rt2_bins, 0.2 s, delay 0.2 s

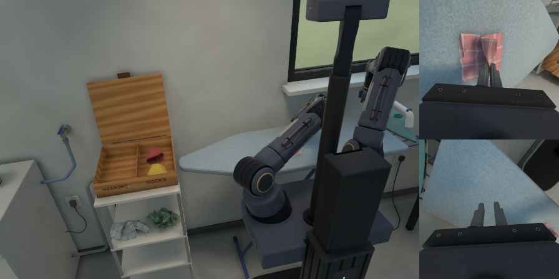R 420 -479 1041, 0 0 -100, -65 76 0, 20. L 456 -125 938, 6 56 -82, 11 82 57, 4. Base. Camera -699 456 1745, 84 -13 -53, -19 -98 -7

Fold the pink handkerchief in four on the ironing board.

0 128 128 128 128 128 128 209 127 128 127 128 128 128 255 128 128 128
